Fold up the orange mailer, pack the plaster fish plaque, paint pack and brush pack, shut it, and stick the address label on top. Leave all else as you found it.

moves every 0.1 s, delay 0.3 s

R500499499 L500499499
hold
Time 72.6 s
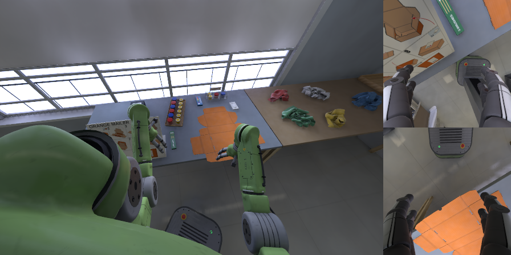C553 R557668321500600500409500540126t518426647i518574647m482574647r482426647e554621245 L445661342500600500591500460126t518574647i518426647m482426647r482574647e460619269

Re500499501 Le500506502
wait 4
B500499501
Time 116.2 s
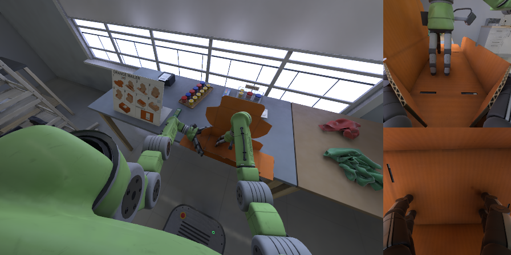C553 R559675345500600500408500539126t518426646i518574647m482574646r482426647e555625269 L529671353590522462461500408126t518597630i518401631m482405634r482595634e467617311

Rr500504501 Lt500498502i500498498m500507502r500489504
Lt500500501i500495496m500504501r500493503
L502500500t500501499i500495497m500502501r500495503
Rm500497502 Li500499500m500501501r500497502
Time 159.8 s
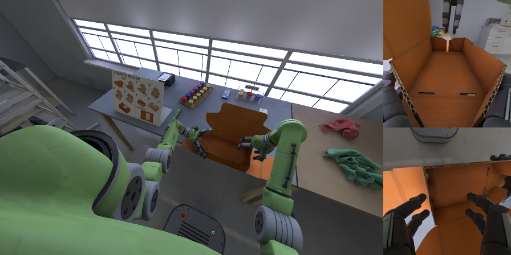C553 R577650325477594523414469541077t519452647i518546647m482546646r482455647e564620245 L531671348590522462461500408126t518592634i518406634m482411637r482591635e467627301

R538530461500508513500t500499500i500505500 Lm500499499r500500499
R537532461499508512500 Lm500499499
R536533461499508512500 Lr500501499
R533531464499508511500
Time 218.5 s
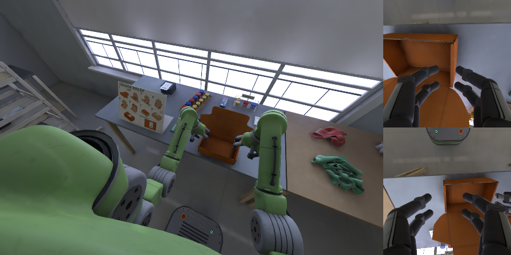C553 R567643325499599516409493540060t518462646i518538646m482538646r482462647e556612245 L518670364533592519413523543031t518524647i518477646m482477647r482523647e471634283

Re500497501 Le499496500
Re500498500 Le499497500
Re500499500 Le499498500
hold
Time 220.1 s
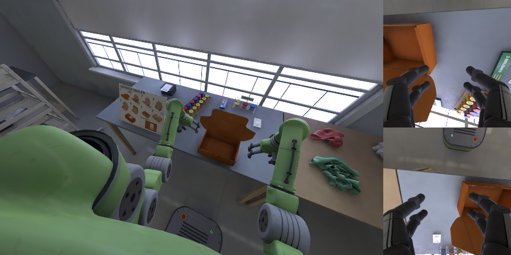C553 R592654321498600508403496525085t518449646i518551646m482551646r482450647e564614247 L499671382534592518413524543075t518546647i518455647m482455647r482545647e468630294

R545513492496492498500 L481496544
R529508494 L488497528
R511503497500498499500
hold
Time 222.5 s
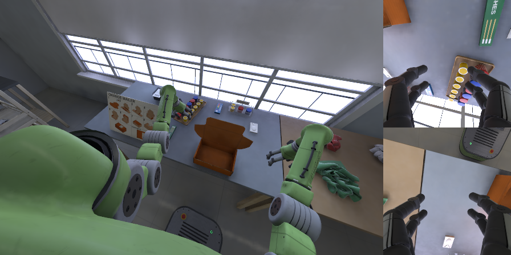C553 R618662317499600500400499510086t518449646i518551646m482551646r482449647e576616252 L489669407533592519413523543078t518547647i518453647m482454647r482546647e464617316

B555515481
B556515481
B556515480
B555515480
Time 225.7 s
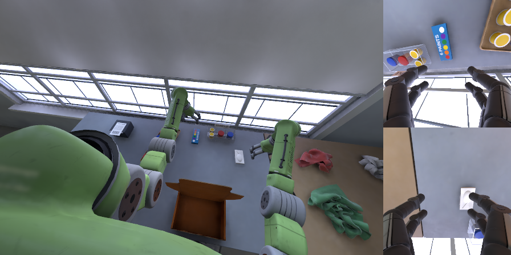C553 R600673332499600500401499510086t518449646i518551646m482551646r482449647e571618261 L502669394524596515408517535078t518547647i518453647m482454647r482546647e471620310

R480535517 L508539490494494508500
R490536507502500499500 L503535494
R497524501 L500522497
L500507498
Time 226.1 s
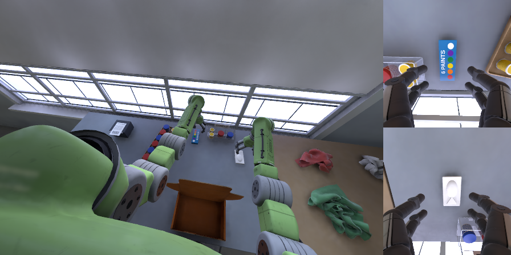C553 R586685345500600499401500511086t518449646i518551646m482551646r482449647e566618269 L509686387501600501401501516078t518547647i518453647m482454647r482546647e481618313

R500500498
hold
hold
L499499499500499500500
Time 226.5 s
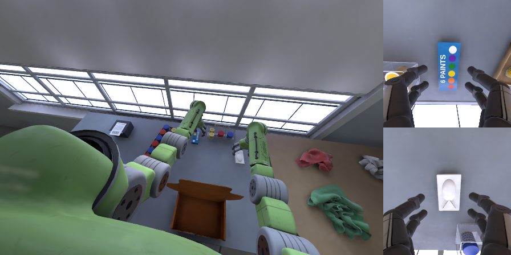C553 R585694346500600500401500511086t518449646i518551646m482551646r482449647e566620271 L510694386500600500401500516078t518547647i518453647m482454647r482546647e483618315

R499506499 L499506499
R498517496500502500500 L500517499
R498523495 L500523499
R499521497 L500521500
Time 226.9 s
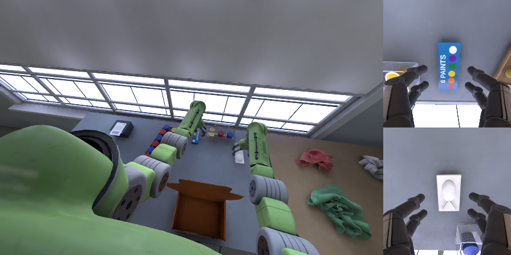C553 R585694346500600500401500511086t518449646i518551646m482551646r482449647e565621271 L510694387500600500401500515078t518547647i518453647m482454647r482546647e483618315

R500514499 L500514499
hold
hold
hold
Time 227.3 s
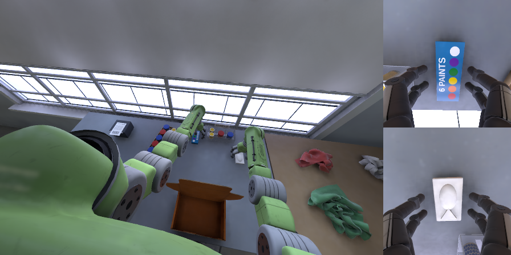C553 R584703345500600500401500513086t518449646i518551646m482551646r482449647e565622271 L510703387500600499401500515078t518547647i518453647m482454647r482546647e484618317

R499500499t500508500i500494500m500494500r500506500 Lt500494500i500506500m500505500r500495500
Rt500514500i500488500m500488500r500511500 Lt500489500i500511500m500511500r500489500
R500500499i500487500m500487500r500512500 Lt500489500i500512500m500512500r500488500
Ri500487500m500488500r500512500 Lt500488500i500512500m500512500r500488500
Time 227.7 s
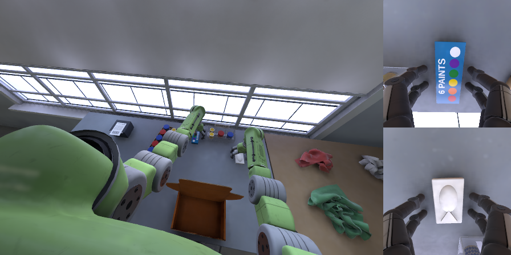C553 R584704345500600500401500513085t518449646i518551646m482551646r482449647e566623272 L510703387500600500401500515078t518547647i518453647m482454647r482547647e484619317

Rt500505500i500488500m500489500r500512500 Lt500489500i500512500m500512500r500488500
Ri500495500m500495500r500505500 L500500499t500497499i500504499m500504499r500496499
Rt500504500i500500501m500500501r500499500 Lt500495498i500509498m500508498r500491498
Ri500494499m500494499r500506499 Lt500490497i500516496m500514496r500486496
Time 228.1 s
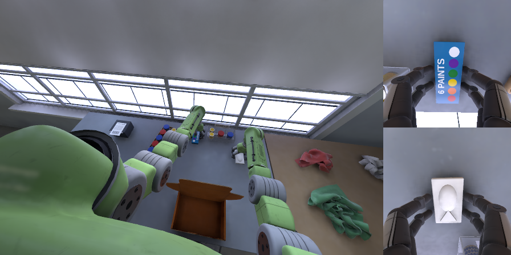C553 R584703345500600500401500513059t518463646i518538646m482537646r482462647e566623272 L510703387500600500401500515049t518532647i518467647m482466647r482534647e484619317

Rt500508499i500487498m500487498r500514498 Lt500488497i500517496m500515496r500484496
Rt500512498i500481496m500481496r500519496
Lm500514497r500485497
hold
R500495498 L499494499
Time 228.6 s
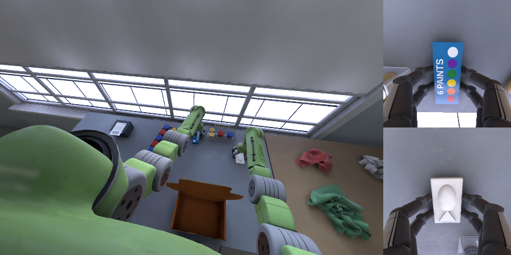C553 R584703345500600500401500513053t518465647i518535646m482535647r482465646e566623272 L510704387500600500401500515045t518530646i518470646m482470646r482531646e484618317

R500485498 L499485499
R500472500 L500473499
R500462499 L500464498
R500456498 L500457498
R501452498 L499453498
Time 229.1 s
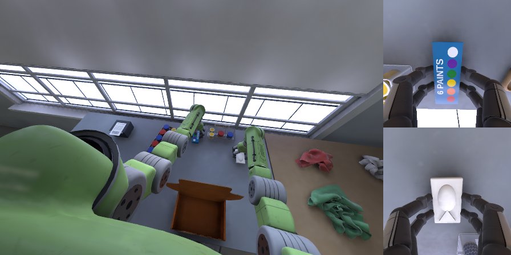C553 R584700345500600500401500513053t518466647i518535646m482534646r482465646e565623270 L510700387500600500401500515044t518530646i518470646m482470646r482530646e483619316

R507455495 L494455501
R518464490499501501500 L485461506500501500500
R531475484499502501500 L472471511
R542484478499502500500e517500492 L461480516499502500500e485493513
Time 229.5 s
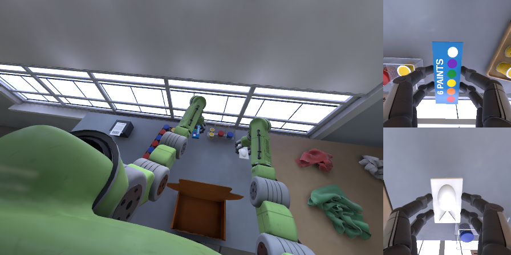C553 R584682345501600501401500512053t518466647i518535646m482534646r482465646e565619269 L510682387500600501401500515044t518530646i518470646m482470646r482530646e483617314

R548489474500503500500 L454485519499503500500
R550491473500503500500 L450487520
R550490474500503500500 L461489515500502501500
R549492473 L480494506
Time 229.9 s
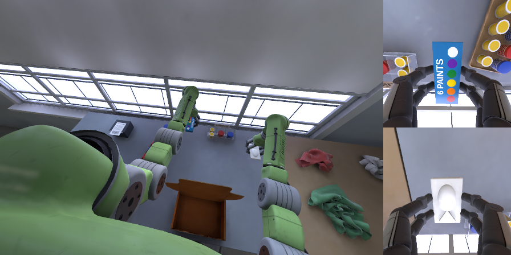C553 R598672338500600500401500515053t518466647i518535646m482534646r482465646e569615266 L497671392501600500402501517044t518530646i518470646m482470646r482530646e478612316

R539493478499502499500
R520497488 L501499498501500500500
R505498496
hold
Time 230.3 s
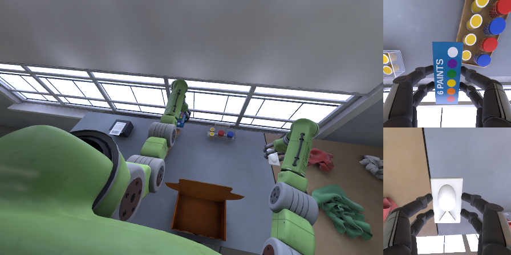C553 R619668327499600501402499519053t518466647i518535646m482534646r482465646e578614262 L484667397500600499402500520044t518530646i518470646m482470646r482530646e472609321

hold
hold
hold
L500498497
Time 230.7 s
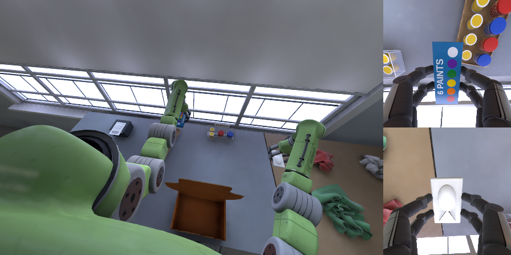C553 R622667326500600500402500520053t518466647i518535646m482534646r482465646e580614261 L484667397500600500402500520044t518530646i518470646m482470646r482530646e471609321

hold
hold
hold
L499499499 B498500500
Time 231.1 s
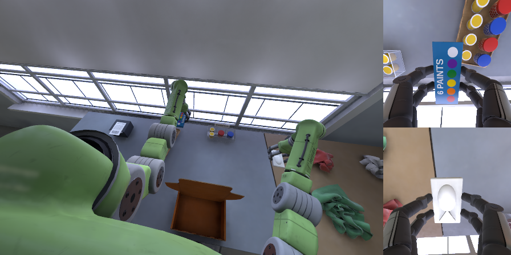C553 R622667326500600500402500520053t518466647i518535646m482534646r482465646e580614261 L484667397500600500402500520044t518530646i518470646m482470646r482530646e472609320

B490500501
B479499502
R499498496501500500500 B468498502
B459498503
B449498503
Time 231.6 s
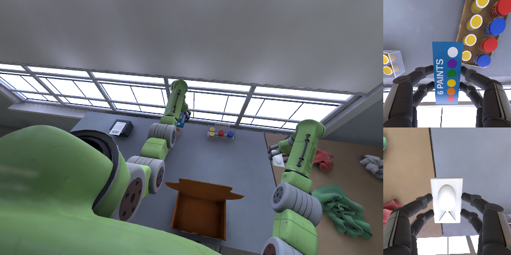C553 R622668325500600499402500520053t518466647i518535646m482534646r482465646e579614260 L483668397500600500402500520044t518530646i518470646m482470646r482530646e471609319

B441497504
B436496504
B433496505
R500499499 B431497505
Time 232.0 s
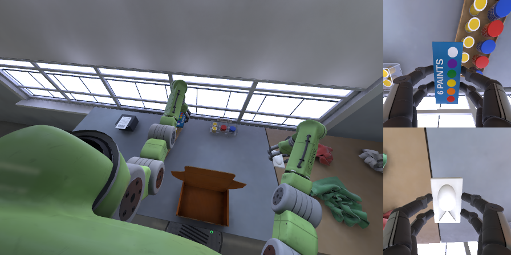C553 R621668325500600500402500520053t518466647i518535646m482534646r482465646e579614260 L483667396500600500402500520044t518530646i518470646m482470646r482530646e471610319

B430497505
B431496505
R499499499 B434496505
B440497505
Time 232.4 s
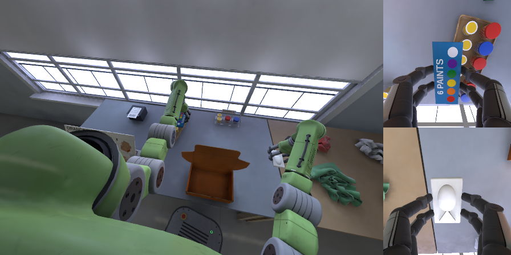C553 R622668326500600500402500520053t518466647i518535646m482534646r482465646e580614261 L483667397500600500402500520044t518530646i518470646m482470646r482530646e471609320

B446497504
B454498503
B464498502
B474499502
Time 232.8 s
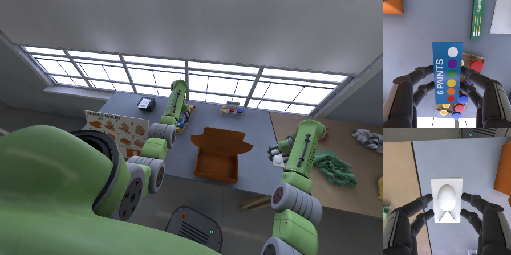C553 R622667327500600500402500520053t518466647i518535646m482534646r482465646e580614262 L484667398500600500402500520044t518530646i518470646m482470646r482530646e472609322

B485499501
hold
hold
hold
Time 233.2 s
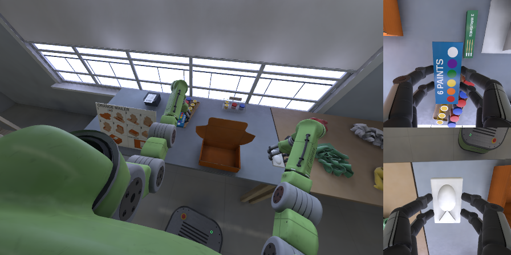C553 R622667327500600500402500520053t518466647i518535646m482534646r482465646e581614263 L484667398500600500402500520044t518530646i518470646m482470646r482530646e472609323

hold
hold
hold
hold
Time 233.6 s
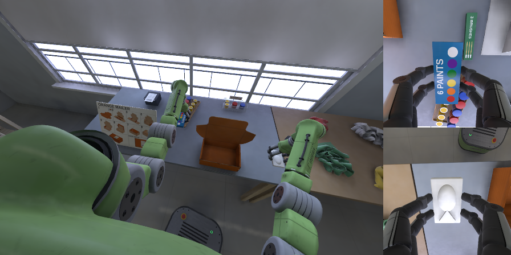C553 R622668326500600500402500520053t518466647i518535646m482534646r482465646e580614261 L484668397500600500402500520044t518530646i518470646m482470646r482530646e471609320

hold
hold
hold
R478501505
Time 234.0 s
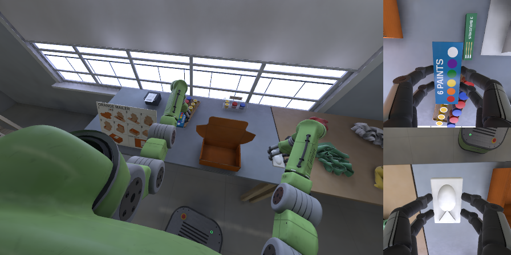C553 R622667326500600500402500520053t518466647i518535646m482534646r482465646e580614261 L484667397500600500402500520044t518530646i518470646m482470646r482530646e472609321

R456502510
R446504512
R446504512
R446505513
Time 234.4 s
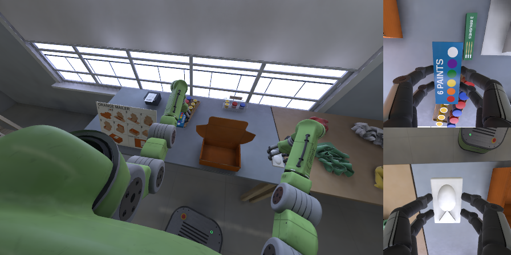C553 R619668327500600500402500520053t518466647i518534646m482534646r482465646e578614261 L483667397500600500402500520044t518530646i518470646m482470646r482530646e471609320

R447504513500501501500
R448504513
R448504513
R448504513
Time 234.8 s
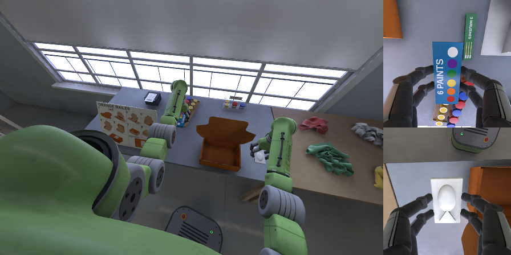C553 R597670333501600500402501520053t518466647i518534646m482534646r482465646e569616261 L484667397500600500402500520044t518530646i518470646m482470646r482530646e472609321

R448505512
R454509511
R463515509
R477526505
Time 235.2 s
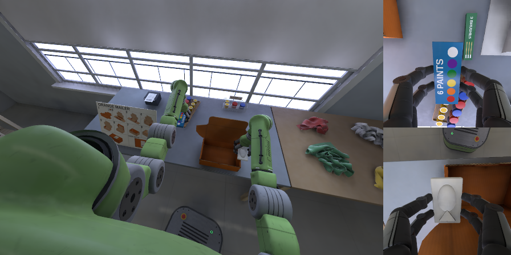C553 R575672338501600500402501520053t518466647i518534646m482534646r482465646e560616262 L484667397500600500402500520044t518530646i518470646m482470646r482530646e472609320

R490535501
R499538499
R501536498
R501531498
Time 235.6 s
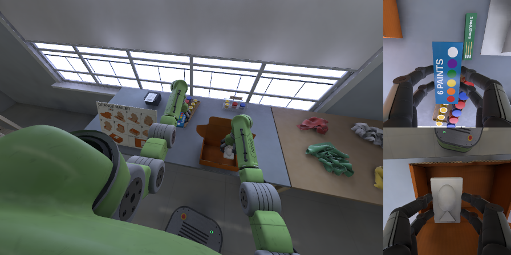C553 R559679342501600500402501521053t518466647i518534646m482534646r482465646e555617265 L484667397500600500402500520044t518530646i518470646m482470646r482530646e472609320

R501527498
R501522499
R501516499
R501508498
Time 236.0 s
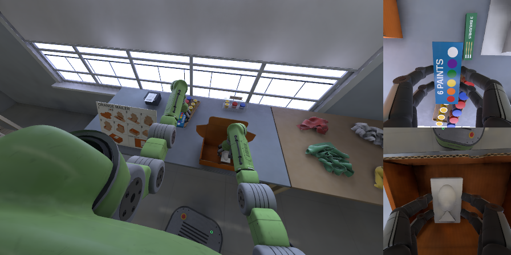C553 R558694342500600499402500520053t518466647i518534646m482534646r482465646e554622266 L484667397500600500402500520044t518530646i518470646m482470646r482530646e472609320

Rt500509498i500487498m500487498r500513498
R500500498t500503500i500496500m500495500r500504500
Rt500499500i500501500m500501500r500499500
Rt500499500i500501500m500501500r500499500
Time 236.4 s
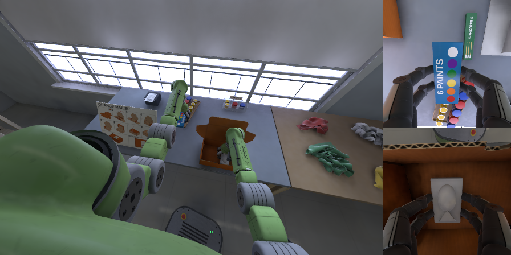C553 R558701342500600500402500520053t518466647i518534646m482534646r482465646e555624266 L484667397500600500402500520044t518530646i518470646m482470646r482530646e472609320

Rt500498500i500502500m500502500r500499500
Rt500498500i500502500m500502500r500498500
Rt500494500i500506500m500506500r500494500
Ri500507500m500507500r500493500
Ri500507500m500508500r500493500
Rt500499500i500506500r500494500
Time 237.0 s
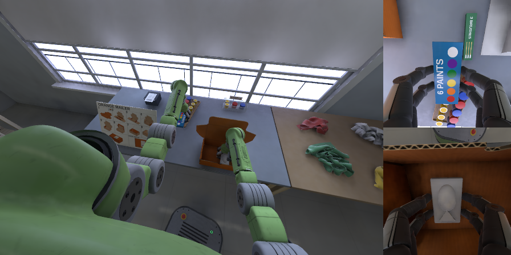C553 R558701343500600500402500520058t518463647i518537646m482536647r482463647e555624266 L484667397500600500402500520044t518530646i518470646m482470646r482530646e472609321

R501498499m500504500
R501487499
R500472499i500499500m500499500r500501500
R500459499i500497500m500498500r500503500e500492499
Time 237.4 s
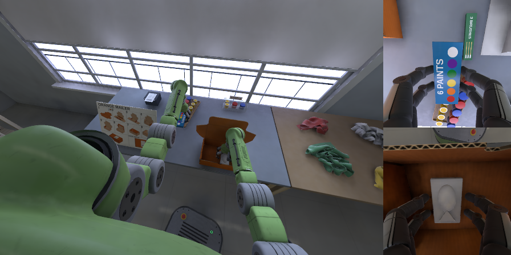C553 R558701343500600500402500520069t518458647i518543646m482543646r482457646e555624266 L484667397500600500402500520044t518530646i518470646m482470646r482530646e472609321

R501454498m500497500e501491500 Lt500490498i500517496
R505451497
R511454494 L501498495
R526466487i500499500r500501500 L503494476
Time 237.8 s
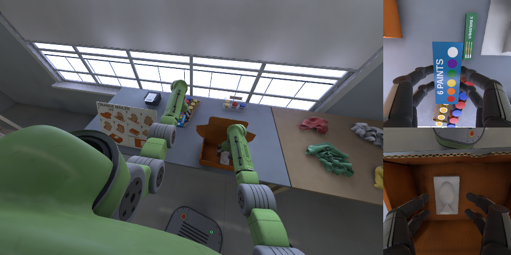C553 R558692342500600500402500520070t518458647i518544646m482544646r482456646e555622265 L484667397500600500402500520044t518530646i518470646m482470646r482530646e472609320

R541479480 L506489455
R552489474 L507486444
R555493472 L507485442
R550495468499502500500 L507486443
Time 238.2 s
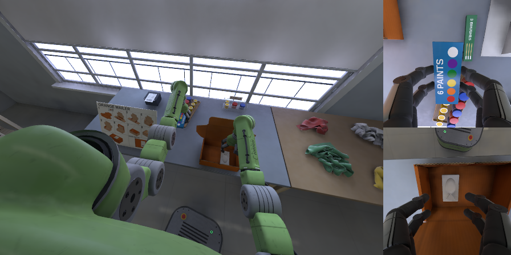C553 R563675340500600501402500520069t518458647i518543646m482542647r482457646e557618262 L484667394500600500402500520044t518530646i518470646m482470646r482531646e472611317

R543495463499504499500 L506488444
R529495454500508499500 L507489444
R517494445500511499500 L509489445
R509494439500512500500 L515493447
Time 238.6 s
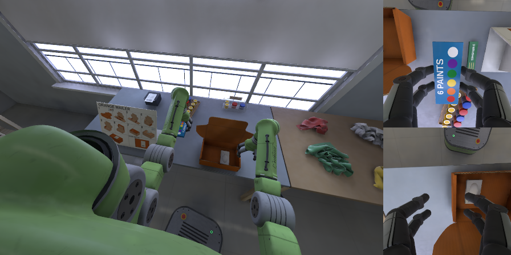C553 R584671330499600500402499521068t518458647i518542646m482542647r482458646e563619256 L487662372500600502402500520044t518530646i518470646m482470646r482531646e470617297

R507494441499512500500 L523498450e497502467
R504497463499508500500 L530503453e498507474
R501499487 L535506458498501500500e499506479
L539510470
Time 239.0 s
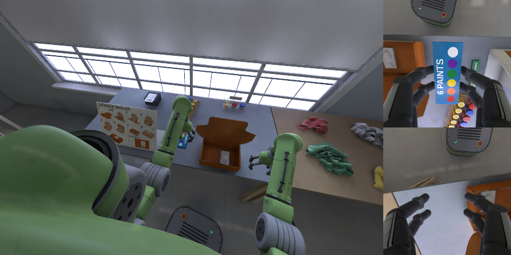C553 R594669308500600501406500534068t518458647i518542646m482542647r482458646e562621239 L492658349500600502402500520044t518530646i518470646m482470646r482531646e468617278

R500500501 L541512485
L543516502
L544518516
L546519523
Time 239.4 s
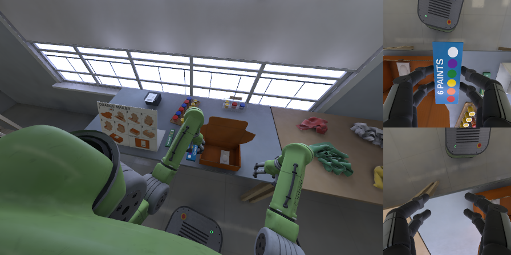C553 R595668300500600501409500541068t518458647i518542646m482542647r482458646e560621233 L506659334500600501402499520044t518530646i518470646m482470646r482531646e468619270

L546519525
L541521523501500499500
L535525520
L523532513
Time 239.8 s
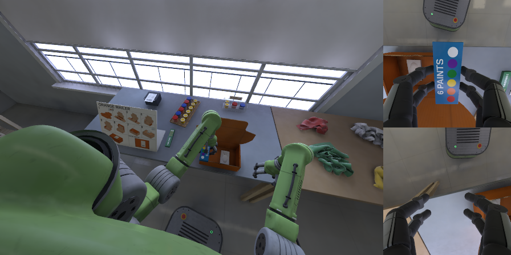C553 R595668299500600500409500541068t518458647i518542646m482542647r482458646e560621233 L524667338499600499402499520044t518530646i518470646m482470646r482531646e478620279

L511537506
L503540502
L500538500
L499534500
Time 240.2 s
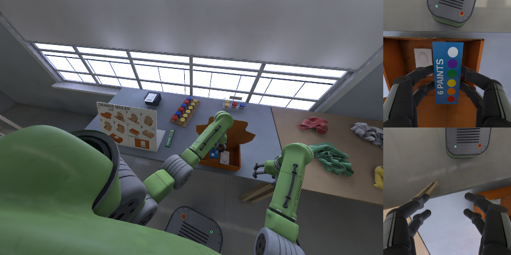C553 R595668299500600500409500541068t518458647i518542646m482542647r482458646e559620232 L538678346499600499402499520044t518530646i518470646m482470646r482531646e488621289

L498529499
L499523500
L499517499
L499509499
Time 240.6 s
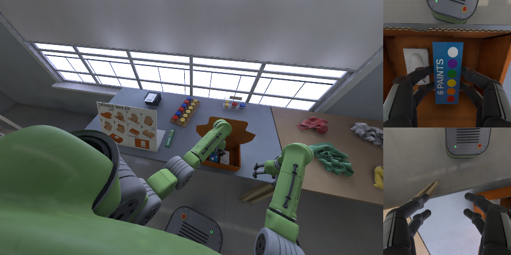C553 R595668299500600500409500541068t518458647i518542646m482542647r482458646e559620232 L539694347499600499402500520044t518530646i518470646m482470646r482531646e489626289

hold
hold
hold
hold
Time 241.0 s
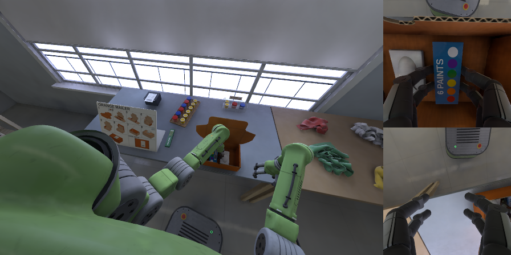C553 R595668299500600500409500541068t518458647i518542646m482542647r482458646e559620232 L539702347500600500402500520044t518530646i518470646m482470646r482531646e489628289

hold
L499500500
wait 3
Lt500495499i500509498m500507499r500492499
Lt500499500i500501500m500501500r500499500
Lt500501500i500499500m500499500r500501500
Lt500502500i500499500m500499500r500502500
Lt500502500i500498500m500498500r500502500
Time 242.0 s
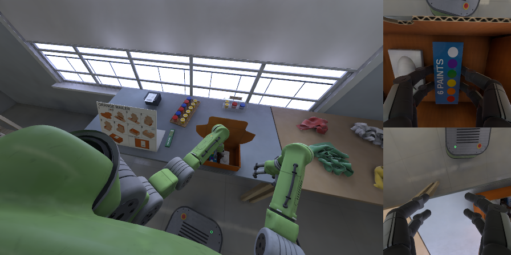C553 R595668299500600500409500541068t518458647i518542646m482542647r482458646e559620233 L539702347500600500402500520047t518531646i518469646m482469646r482531646e489628289

Lt500502500i500497500m500497500r500503500
Lt500505500i500494500m500494500r500506500
Li500493500m500493500r500507500
Li500493500m500493500r500506500
Lr500505501
L500492500i500496501m500496501
L500479500i500498501m500498501
